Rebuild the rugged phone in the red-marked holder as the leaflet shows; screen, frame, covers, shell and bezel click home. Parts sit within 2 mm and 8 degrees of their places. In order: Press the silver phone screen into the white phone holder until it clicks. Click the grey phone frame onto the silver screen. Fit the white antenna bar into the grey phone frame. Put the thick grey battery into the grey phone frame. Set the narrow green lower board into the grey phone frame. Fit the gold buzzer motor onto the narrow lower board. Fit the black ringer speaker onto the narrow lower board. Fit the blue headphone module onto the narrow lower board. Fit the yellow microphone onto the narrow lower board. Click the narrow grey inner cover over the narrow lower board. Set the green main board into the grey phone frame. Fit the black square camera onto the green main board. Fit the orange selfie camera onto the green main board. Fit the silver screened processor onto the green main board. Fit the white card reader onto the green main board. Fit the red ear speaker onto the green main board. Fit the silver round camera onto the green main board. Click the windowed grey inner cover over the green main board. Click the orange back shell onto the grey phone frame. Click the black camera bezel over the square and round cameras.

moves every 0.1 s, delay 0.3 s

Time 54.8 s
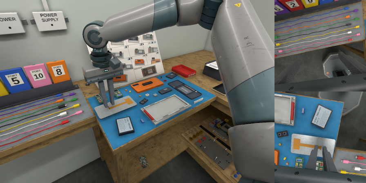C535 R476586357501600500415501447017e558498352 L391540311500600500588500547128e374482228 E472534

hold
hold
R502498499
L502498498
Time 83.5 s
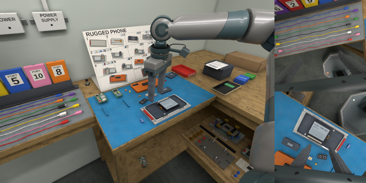C535 R523583368500600499445499417064e607513346 L391540311500600500588500547128e374482228 E472534

R447499522500459501500
R448500522500459501500
R448499522501459501500
R448500522501460501500
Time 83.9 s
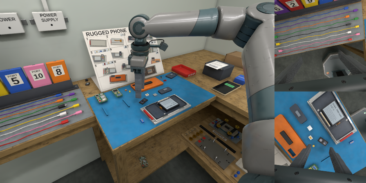C535 R506583375501600499485499401064e590512353 L391540310500600500588500547128e374482228 E472534

R451503520501463501500e448508511
R458511517501468501500
R470514513501476500500
R483511507
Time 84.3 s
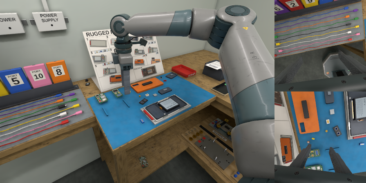C535 R492583382500600499524499403064e573513359 L391540310500600500588500547128e374482228 E472534

hold
hold
hold
hold
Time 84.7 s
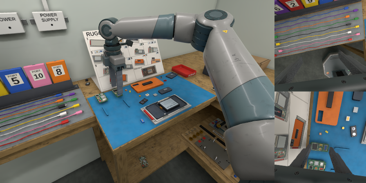C535 R480587387501600499552499415064e561516361 L391540310500600500588500547128e374482227 E472534

hold
R500504500
R501509501
R501511501
R501510500
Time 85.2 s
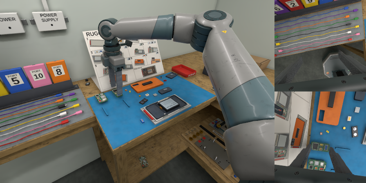C535 R480587387501600500553500415064e561516361 L391540310500600500588500547128e374482227 E472534

hold
R501502499500500500491
hold
hold
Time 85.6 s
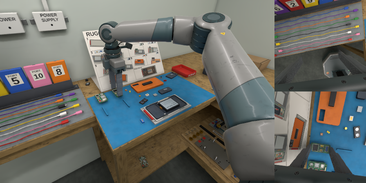C535 R480590387500600500553500415064e561518362 L391540310500600500588500547128e374482227 E472534

hold
R500499500
R500493499
R503485499
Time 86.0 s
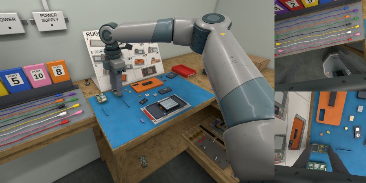C535 R480590387500600500553500415055e561519362 L391540310500600500588500547128e374482228 E472534

R515478495
R532477491e530489493
R553481485e552492490
R571487481e569497487
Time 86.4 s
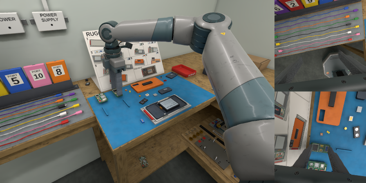C535 R480588387501600500553499415055e561518362 L391540310500600500588500547128e374482227 E472534

R581492478e580505483
R586496477e583510479
R587499476e582516475
R588500476e582520470
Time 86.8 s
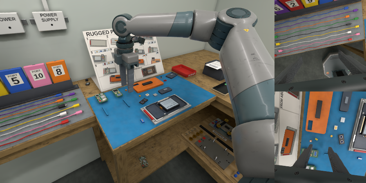C535 R496583383500600500553500415055e575515359 L391540310500600500588500547128e374482227 E472534

R588500476e579524466
R586501476
R576506478
R562511482
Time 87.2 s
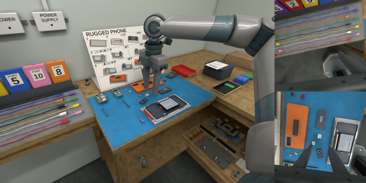C535 R523582376500600501553501415055e601519351 L391540310500600500588500547128e374482228 E472534

R540511488
R521507493
hold
hold
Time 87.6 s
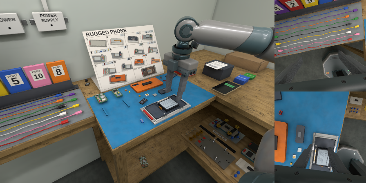C535 R544584371499600500553501415055e623528340 L391540310500600500588500547128e373482228 E472534

R501499499500500500500
hold
hold
R485494503500500500509
R468490507
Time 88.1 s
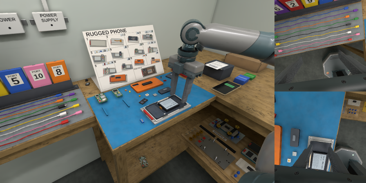C535 R550586369500600500553500415055e627532338 L391540311500600500588500547128e374482228 E472534

R445489513e453471529
R429492517e437467535
R419495520e427468537
R414497521e420473536
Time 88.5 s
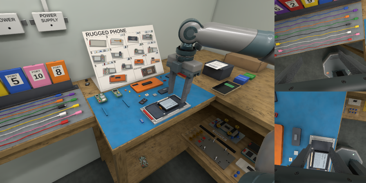C535 R546585370500600500553500415064e624530339 L391540311500600500588500547128e373482228 E472534

R412499521e417479532
R411499521e415484528
R412499521e413489524
R414500520e414494519
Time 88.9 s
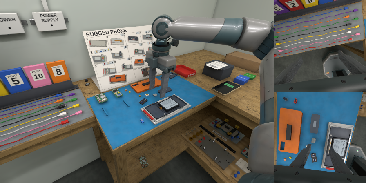C535 R527583375501600499553499415064e604520350 L391540311500600500588500547128e374482228 E472534

R424507518e423501515
R438514514e437506511
R460513510
R479509505
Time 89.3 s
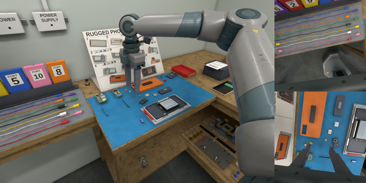C535 R496583383501600499553499415064e577515358 L391540310500600500588500547128e374482228 E472534

hold
R499500500501500501500
hold
hold
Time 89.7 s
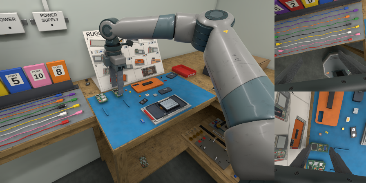C535 R481587387501600499553499415064e561516361 L391540310500600500588500547128e374482227 E472534

hold
hold
R500504500
R500509500
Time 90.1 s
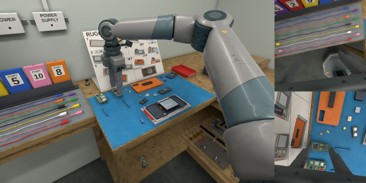C535 R480587387500600500553500415064e561517361 L391540310500600500588500547128e374482227 E472534

R501512500
R501510500
R501506499
R500502499500500500491
hold
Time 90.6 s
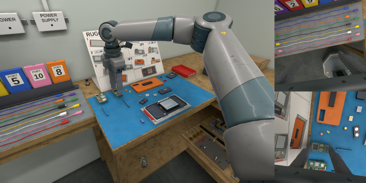C535 R480589387500600500553500415064e561518362 L391540310500600500588500547128e374482227 E472534

hold
hold
R501498499
R501492499
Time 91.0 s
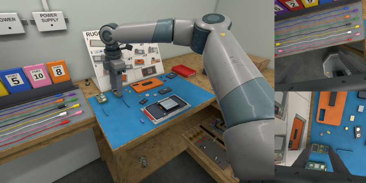C535 R480591387500600500553500415059e561519362 L391540310500600500588500547128e374482227 E472534

R503484499
R515478496
R532477491
R554481485e552492490
R571487481e568496486
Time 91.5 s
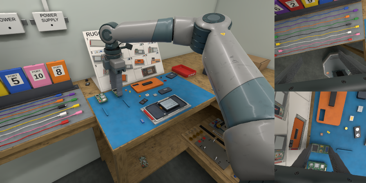C535 R480589387500600500553500415059e561518362 L391540310500600500588500547128e374482227 E472534

R582493478
R586496476
R588499476
R588500476e580521471
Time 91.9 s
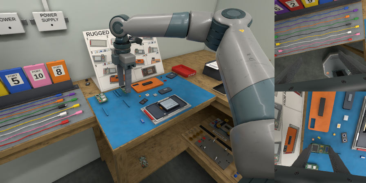C535 R493583384500600501553501415059e575515359 L391540310500600500588500547128e374482227 E472534

R588500476e578523466
R586501476e574527463
R576506478e563530465
R562511482e550530470
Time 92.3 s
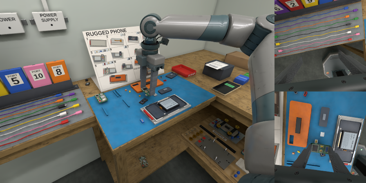C535 R516582378499600501553501415059e602519351 L391540310500600500588500547128e374482228 E472534

R540511488
R521507493
hold
hold
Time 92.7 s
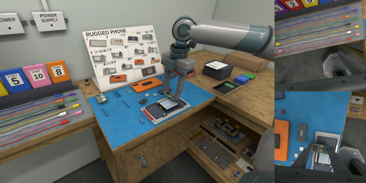C535 R544584371499600500553501415059e623528340 L391540310500600500588500547128e373482228 E472534

hold
hold
R500503499
R500506499
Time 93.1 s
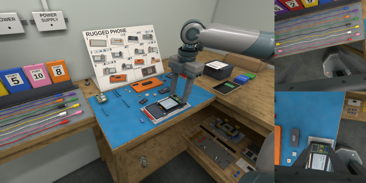C535 R550586369500600500553500415059e627531337 L391540311500600500588500547128e374482228 E472534

R500508499
R500506499
R500504499
R500502498
hold
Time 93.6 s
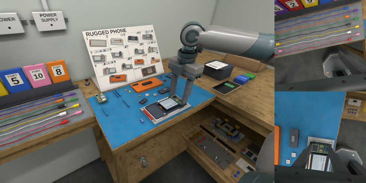C535 R550587369500600500553500415059e628532337 L391540311500600500588500547128e374482228 E472534

R500502498
hold
hold
R500500498
R500498498
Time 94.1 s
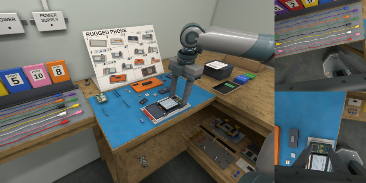C535 R550588369500600500553500415059e628532337 L391540311500600500588500547128e374482228 E472534

R500497498
hold
R500498498
R500500499
R500501499
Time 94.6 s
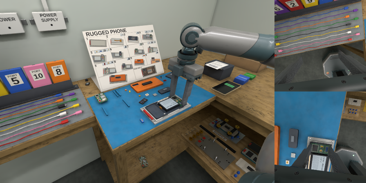C535 R550588369500600500553500415059e628532337 L391540311500600500588500547128e374482228 E472534

R500501499
R500501499
R500502499
hold
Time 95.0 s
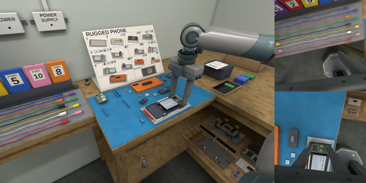C535 R550588369500600500553500415059e628533337 L391539311500600500588500547128e374482228 E472534

hold
R500499499
R499497499
hold
R499497499500500501500
